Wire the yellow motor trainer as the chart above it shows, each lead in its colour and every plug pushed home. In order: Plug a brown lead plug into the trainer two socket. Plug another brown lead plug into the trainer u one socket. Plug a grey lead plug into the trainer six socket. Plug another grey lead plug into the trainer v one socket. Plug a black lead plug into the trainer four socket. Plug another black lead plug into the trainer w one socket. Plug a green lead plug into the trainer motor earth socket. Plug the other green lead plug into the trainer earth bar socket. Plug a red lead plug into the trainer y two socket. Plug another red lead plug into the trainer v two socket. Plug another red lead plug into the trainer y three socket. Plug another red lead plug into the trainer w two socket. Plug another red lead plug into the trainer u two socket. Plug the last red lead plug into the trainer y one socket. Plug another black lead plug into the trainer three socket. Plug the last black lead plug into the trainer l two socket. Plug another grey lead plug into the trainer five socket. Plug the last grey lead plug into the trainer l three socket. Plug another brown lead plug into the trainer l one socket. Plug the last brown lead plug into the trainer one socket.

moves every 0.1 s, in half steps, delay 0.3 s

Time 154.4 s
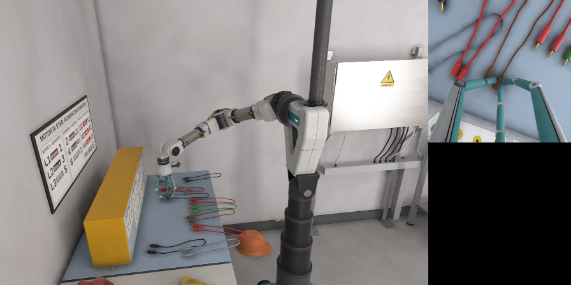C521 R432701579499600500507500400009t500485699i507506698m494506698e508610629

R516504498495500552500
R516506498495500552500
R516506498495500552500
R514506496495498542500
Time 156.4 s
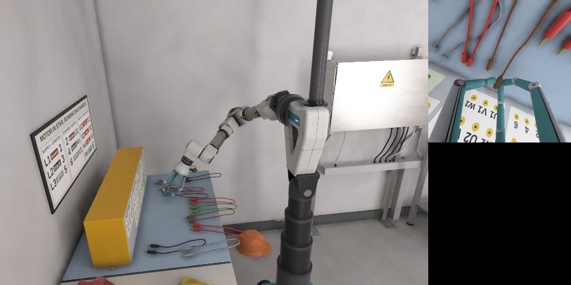C521 R432691576445584496507499400007t500485699i506506697m496506698e529612647

R487440382502498494500
R485472368500498494500
R484494362500498496500
R484512362500496496500
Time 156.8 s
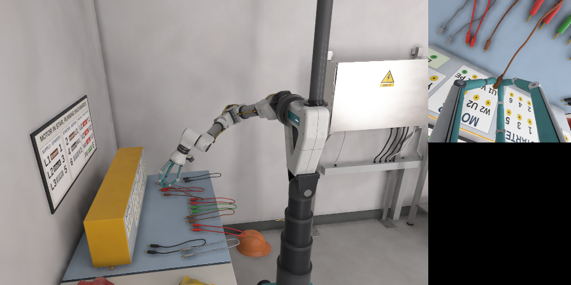C521 R430673566448585495509500400007t500485699i505506697m496506698e521608643

R484522362502496496500i492489496m509489495e433528392
R481538369
R481552381500498496500
R482566412500498496500
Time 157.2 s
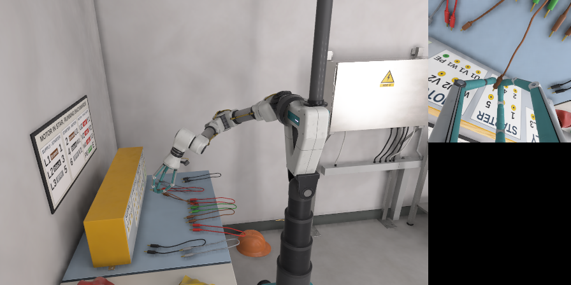C521 R427671544451587494511499401007t500485699i505506697m496506698e508613627

R485572444
R489564472m508488495
R492550488
R498530496
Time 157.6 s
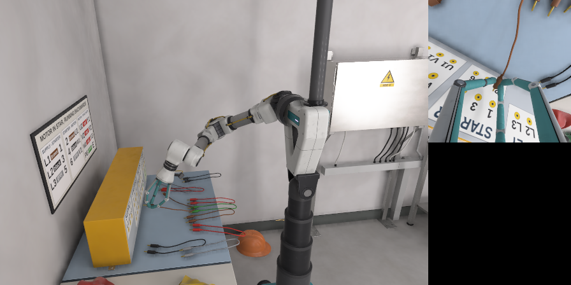C521 R424679525453588494512500401007t500485699i506505698m496505698e499618610

hold
hold
R502500498
hold
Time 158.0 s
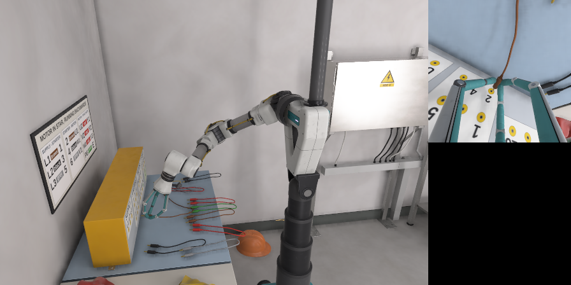C521 R422688521454589494512500401007t500485699i505505697m496505698e499622605

hold
hold
R492498496500504496500
R482498494500508492500
